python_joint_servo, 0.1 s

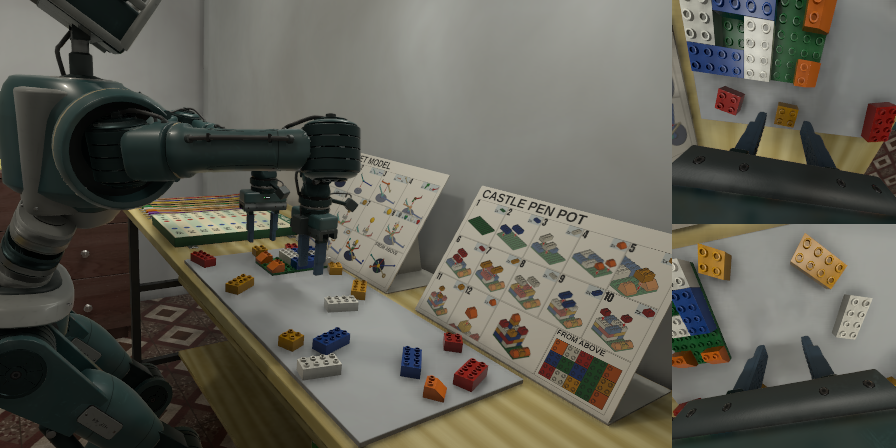R joints 98 40 -109 107 -88 75 62, 438 -156 69, 0 1 -100, 7 -100 -1, 48. L joints 87 31 -96 102 86 -83 -25, 442 97 60, 0 0 -100, -100 10 0, 48. Torso joints 310. Base. Camera -106 -1029 441, 55 80 -26, 83 -55 8
right.servo_j([1.709, 0.696, -1.899, 1.859, -1.532, 1.303, 1.075])
right.gripper.move(0.048)
left.servo_j([1.512, 0.542, -1.679, 1.772, 1.493, -1.444, -0.432])
left.gripper.move(0.048)
torso.move(0.310)
base.move(0.000, 0.000, 0.000)

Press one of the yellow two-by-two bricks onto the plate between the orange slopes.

right.servo_j([1.727, 0.826, -1.921, 1.859, -1.533, 1.313, 0.908])
left.servo_j([1.502, 0.542, -1.683, 1.775, 1.484, -1.437, -0.428])
torso.move(0.309)
